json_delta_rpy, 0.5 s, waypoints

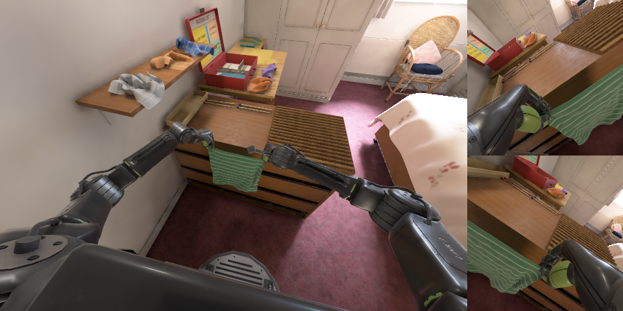R 560 -28 750, 9 16 -98, 100 -2 9, 0, tips 15 45 122, 21 56 125, 4 56 124, -13 52 122, -28 54 109. L 589 237 751, 7 -13 -99, -98 17 -9, 0, tips 15 -43 123, 23 -52 126, 4 -51 125, -13 -47 121, -28 -49 109. Base. Head 12 50. Camera 98 17 1316, 63 13 -77, 21 -98 0

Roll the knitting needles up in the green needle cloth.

{"right": {"position": {"x": 44.3, "y": 7.3, "z": -14.3}, "rotation": {"roll": -0.5, "pitch": 3.0, "yaw": -0.6}, "thumb": {"thumb_x": 1.6, "thumb_y": 9.9, "thumb_z": -4.0}, "index": {"index_x": -1.4, "index_y": -8.0, "index_z": -3.3}, "middle": {"middle_x": 0.1, "middle_y": -1.5, "middle_z": -0.7}, "ring": {"ring_x": 0.0, "ring_y": 0.9, "ring_z": 0.0}, "little": {"little_x": 0.1, "little_y": 0.0, "little_z": 0.0}}, "left": {"position": {"x": 43.3, "y": 10.2, "z": -16.4}, "rotation": {"roll": 1.2, "pitch": 3.1, "yaw": 0.2}, "thumb": {"thumb_x": 2.4, "thumb_y": -16.7, "thumb_z": -7.0}, "index": {"index_x": -2.4, "index_y": 12.8, "index_z": -5.2}, "middle": {"middle_x": 0.3, "middle_y": 4.4, "middle_z": -2.1}, "ring": {"ring_x": 0.0, "ring_y": 0.1, "ring_z": 0.0}, "little": {"little_x": 0.3, "little_y": -1.6, "little_z": 0.0}}, "head": {"pan": -0.1, "tilt": 0.0}}
